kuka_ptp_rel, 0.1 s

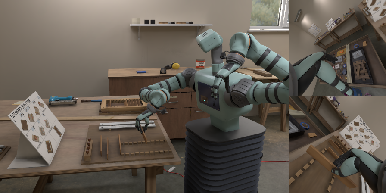R joints 77 29 -59 108 91 -141 147, 502 -17 914, 0 0 -100, 97 -25 0, 1, tips 12 32 104, 20 45 106, 6 47 105. L joints 150 117 -89 127 146 -131 105, 342 375 1200, 0 0 -100, -94 -34 1, 81, tips 13 10 103, 18 -89 104, 3 -90 105. Torso joints 199. Base. Camera 939 1082 1441, -36 -89 -28, -93 38 0

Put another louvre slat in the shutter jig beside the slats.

R: PTP_REL {A1 1.36, A2 0.66, A3 -0.89, A4 0.09, A5 0.86, A6 0.95, A7 0.28}
R: GRIP(0.0)
L: PTP_REL {A1 -0.03, A2 0.03, A3 -0.06, A4 0.05, A5 -0.10, A6 0.10, A7 -0.05}
